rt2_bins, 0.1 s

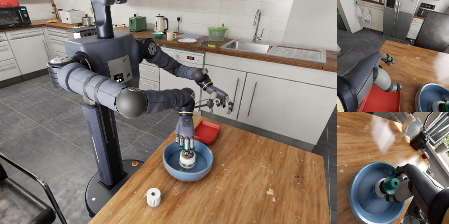R 490 -1 106, 0 0 -100, 53 -85 0, 58, tips 15 10 124, 24 83 126, 6 83 125, -10 41 66, -21 39 59. L 521 247 180, 37 -60 -71, -85 -53 0, 68, tips 15 -5 124, 24 -89 126, 6 -88 125, -10 -40 66, -21 -39 60. Base. Camera 801 -591 689, -49 70 -52, 82 58 0

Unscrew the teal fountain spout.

0 128 128 129 128 128 89 103 128 128 128 128 128 128 128 128 128 128 128 128 128 128 128 128 128 128 128 128 128 73 128 128 128 128 128 128 128 128 128 128 128 128 128 128 128 128 128 128
